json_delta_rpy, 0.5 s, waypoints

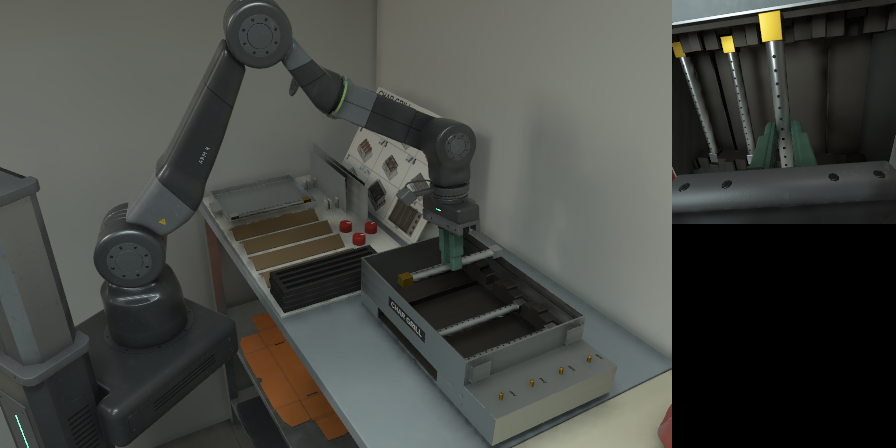R 397 -467 1005, -8 -14 -99, 49 85 -16, 16. Base. Camera -492 -814 1603, 72 49 -48, 55 -83 -2

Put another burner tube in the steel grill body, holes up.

{"arm": {"position": {"x": 0.8, "y": -0.1, "z": -57.1}, "rotation": {"roll": 0.1, "pitch": 0.1, "yaw": 0.0}, "grip": 0.00}, "base": {"forward": 0.0, "left": -0.1, "turn_left": 0.0}}
